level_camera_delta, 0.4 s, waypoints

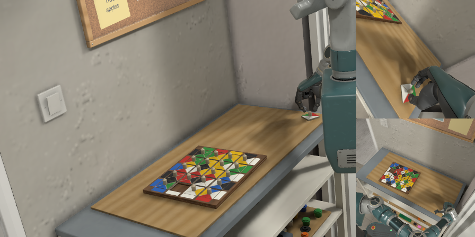R 366 812 1946, -1 100 0, -96 -1 27, 23, tips 15 28 124, 24 66 125, 6 66 125, -10 40 66, -22 39 60. Base. Camera 1691, -6 37 93, 99 16 0

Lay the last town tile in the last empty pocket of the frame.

R500513500500500500487t500506500i500492500m500492500r500500499l500500500 B499500500
